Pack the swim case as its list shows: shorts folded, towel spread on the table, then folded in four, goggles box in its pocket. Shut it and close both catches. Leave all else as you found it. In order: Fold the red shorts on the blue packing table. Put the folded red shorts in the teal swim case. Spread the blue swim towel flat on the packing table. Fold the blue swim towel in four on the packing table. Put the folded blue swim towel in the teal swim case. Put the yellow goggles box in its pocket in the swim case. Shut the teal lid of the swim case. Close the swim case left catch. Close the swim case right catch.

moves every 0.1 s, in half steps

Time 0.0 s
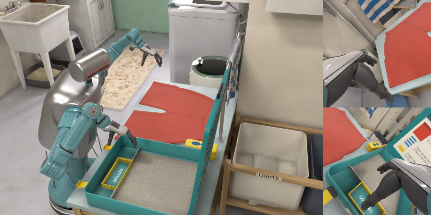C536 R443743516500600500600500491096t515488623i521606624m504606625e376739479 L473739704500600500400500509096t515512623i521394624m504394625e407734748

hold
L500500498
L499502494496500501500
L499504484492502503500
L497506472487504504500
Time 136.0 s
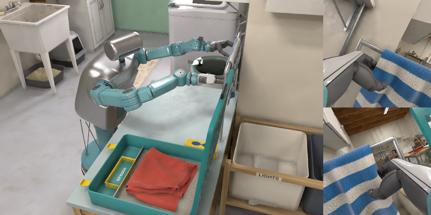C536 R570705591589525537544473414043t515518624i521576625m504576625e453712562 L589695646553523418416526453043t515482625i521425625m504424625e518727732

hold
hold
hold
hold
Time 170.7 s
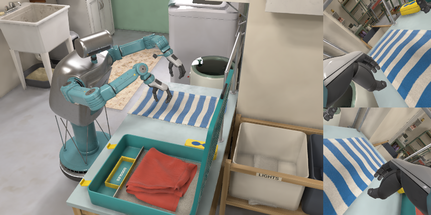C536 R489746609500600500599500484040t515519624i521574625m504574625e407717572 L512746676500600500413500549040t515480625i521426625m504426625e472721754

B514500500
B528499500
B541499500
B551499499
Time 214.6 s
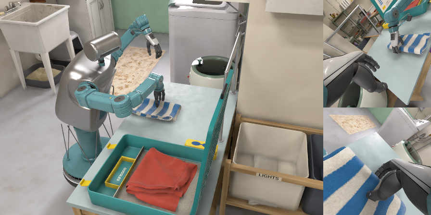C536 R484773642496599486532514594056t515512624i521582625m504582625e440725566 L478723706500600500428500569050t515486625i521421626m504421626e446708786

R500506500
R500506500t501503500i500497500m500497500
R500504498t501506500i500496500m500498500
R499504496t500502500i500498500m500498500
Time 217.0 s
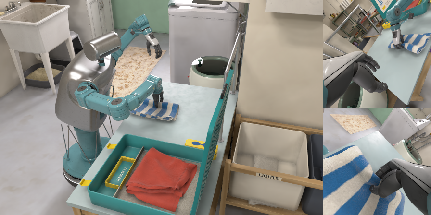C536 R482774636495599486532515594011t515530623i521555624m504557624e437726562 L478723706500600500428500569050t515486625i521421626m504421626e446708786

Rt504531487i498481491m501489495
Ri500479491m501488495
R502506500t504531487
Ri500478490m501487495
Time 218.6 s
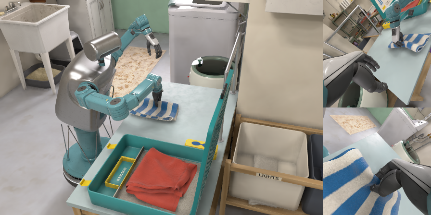C536 R482769635496599487532514594006t514530624i521551625m509552626e436725561 L478723706500600500428500569050t515486625i521421626m504421626e446708786

R495460485502500500500t506537484
R494456479504500499500t506538483
R492454475504500499500i497476487
R491454473504500499500
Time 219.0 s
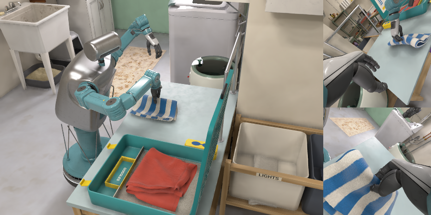C536 R480760630497599489533511594006t514530624i521551625m509552626e432723558 L478723706500600500428500569050t515486625i521421626m504421626e446708786

R491452473504500499500e477482486
R493450473504500499500
R496450474504502499500
R498450476504504499500
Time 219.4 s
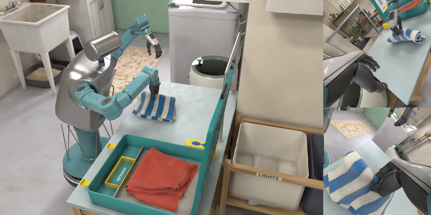C536 R479749625497600493534508594006t514531624i521551625m509553626e428720556 L478723706500600500428500569050t515486625i521421626m504421626e446708786

R498450478506506497500
R499452480506506497500
R499454480506508499500
R501456482504506499500
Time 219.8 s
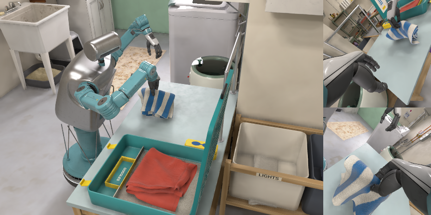C536 R479739620499600497539503592006t514531624i521551625m509553626e425718554 L478723706500600500428500569050t515486625i521421626m504421626e446708786

R500460486504506497500e489482498
R500466488504506497500
R500470490504504499500
R501478492504502499500m496485492
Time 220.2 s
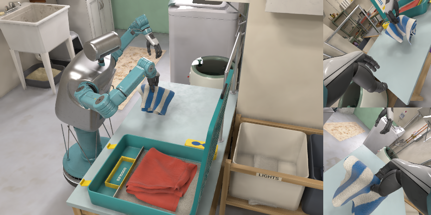C536 R479732618500600500542500591006t513531624i521551625m509553626e423715554 L478723706500600500428500569050t515486625i521421626m504421626e446708786

R501488496
hold
hold
Rt507538483
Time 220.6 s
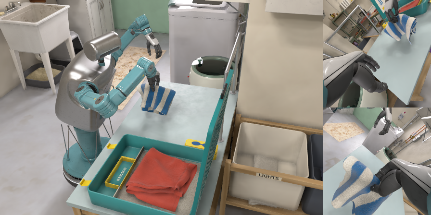C536 R479731618500600500542500591006t513531624i521551625m505553627e423715554 L478723706500600500428500569050t515486625i521421626m504421626e446708786

hold
hold
Rm500484491
Ri497475487
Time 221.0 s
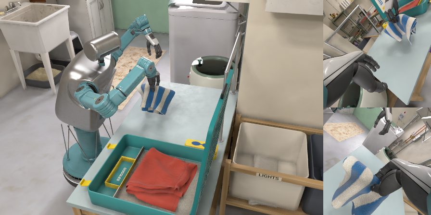C536 R479731618500600500542500591006t513531624i521551626m504553627e423715554 L478723706500600500428500569050t515486625i521421626m504421626e446708786

hold
hold
Rt507539483
Ri497475487
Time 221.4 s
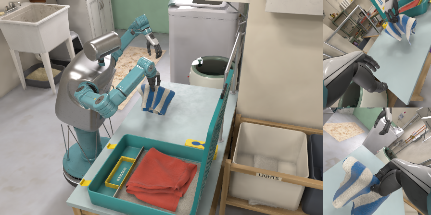C536 R479731618500600500542500591006t512531624i521551626m503552626e423715554 L478723706500600500428500569050t515486625i521421626m504421626e446708786

hold
Ri497474487m503484492
Rt507539482
hold
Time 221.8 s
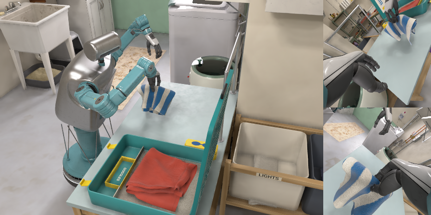C536 R479731618500600500542500591006t512530625i521551626m501551627e423715554 L478723706500600500428500569050t515486625i521421626m504421626e446708786

Rt507541482i497474486m504484492
hold
Ri497473486m504484491
hold
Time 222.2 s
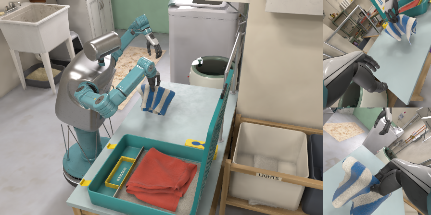C536 R479731618500600500542500591006t513530625i521550626m503551627e423715554 L478723706500600500428500569050t515486625i521421626m504421626e446708786

hold
Rt507542481
Rm502483490
hold
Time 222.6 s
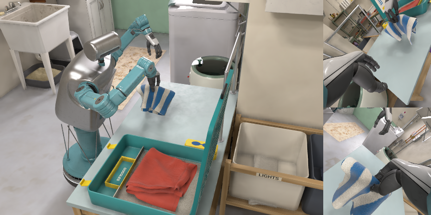C536 R479731618500600500542500591006t513530625i521550626m504551627e423715554 L478723706500600500428500569050t515486625i521421626m504421626e446708786

hold
hold
hold
hold
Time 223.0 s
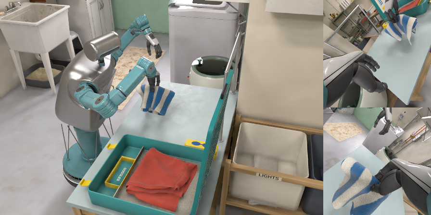C536 R479732618500600500542500591006t513530625i521550626m504552628e423715554 L478723706500600500428500569050t515486625i521421626m504421626e446708786

hold
hold
hold
hold
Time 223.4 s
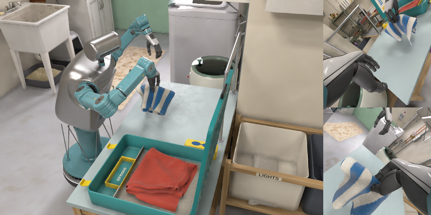C536 R479731618500600500542500591006t512530625i521550626m504552628e423715554 L478723706500600500428500569050t515486625i521421626m504421626e446708786

hold
hold
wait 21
R502496498500506500500
R503490493500514498500
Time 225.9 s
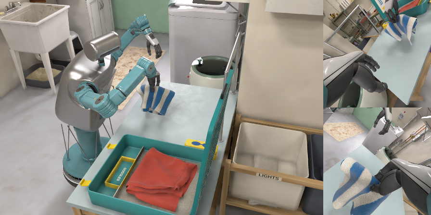C536 R479731617500600500544500590006t513530625i521550625m504552628e423715554 L478723706500600500428500569050t515486625i521421626m504421626e446708786

R502486489502518498500
R502486487502520498500
R504484485502524498500
R505482485502526498500
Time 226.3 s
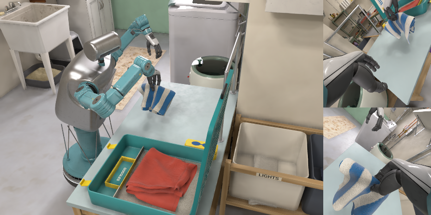C536 R480728615502600501557498582005t512531625i521550625m504552628e420714552 L478723706500600500428500569050t515486625i521421626m504421626e446708786

R505482483502528498500
R505480483501530496500
R505478481501532496500e477484494
R505476481503534495500
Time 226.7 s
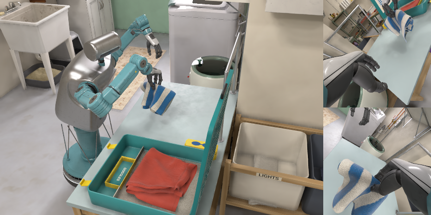C536 R481724611505600501573496568005t511531625i521550625m504552628e416711551 L478723706500600500428500569050t515486625i521421626m504421626e446708786

R505476481504534497500
R505478481502534498500
R504478479501534496500
R504476479501534496500
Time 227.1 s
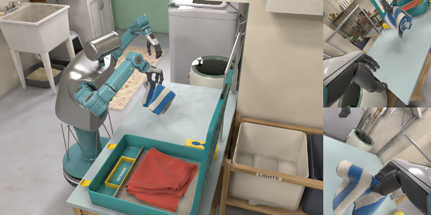C536 R483719607507600502588493547005t510531625i521549625m504552628e413709551 L478723706500600500428500569050t515486625i521421626m504421626e446708786

R505476481501534496500
R505476483501534496500
R505478481502532498500e501490506
R505478483502530498500e503492506
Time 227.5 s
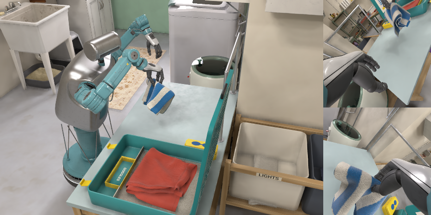C536 R484714603510599501596490525005t509531625i521549625m504553628e412706551 L478723706500600500428500569050t515486625i521421626m504421626e446708786

R505480483502528498500e503492506
R504480485501528496500e505492507
R504484485501526496500e509498507
R506486487502522498500
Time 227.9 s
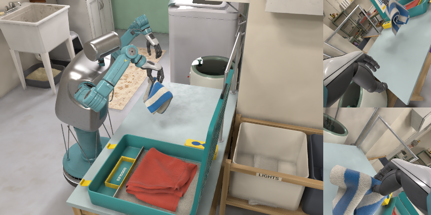C536 R485711599513599500599487504005t507531624i521549625m504554628e413705553 L478723706500600500428500569050t515486625i521421626m504421626e446708786

R504486489502518498500
R501488492500516498500t512540482
hold
R502498498500504500500
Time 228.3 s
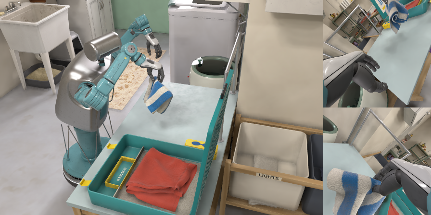C536 R485708598514599499599486493005t506532624i521548625m504554629e413704554 L478723706500600500428500569050t515486625i521421626m504421626e446708786

hold
hold
hold
B500499499
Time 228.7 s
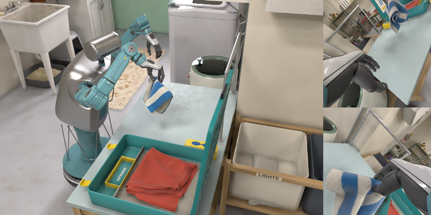C536 R485708597514599499599486493004t506532624i521548625m504554628e414703554 L478723706500600500428500569050t515486625i521421626m504421626e446708786

B504493495
B511481488
B519469481
B524459475
